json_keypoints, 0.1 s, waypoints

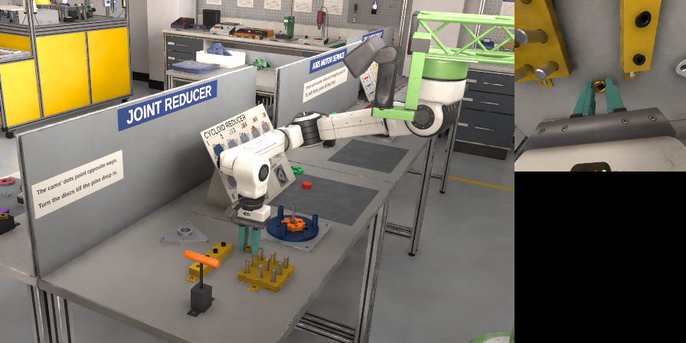R 742 232 865, 0 0 -100, 99 -11 0, 23. Base. Camera 364 1418 1570, 27 -89 -36, -95 -31 4
{"arm": {"points": [741.7, 232.1, 984.7, 720.5, 234.4, 864.7, 762.7, 229.9, 864.7]}, "base": [0.0, 0.0, 0.000]}

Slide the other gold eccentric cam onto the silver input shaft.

{"arm": {"points": [733.6, 217.2, 1027.3, 724.7, 222.0, 907.3, 742.4, 212.6, 907.3]}, "base": [0.4, -0.2, 0.000]}
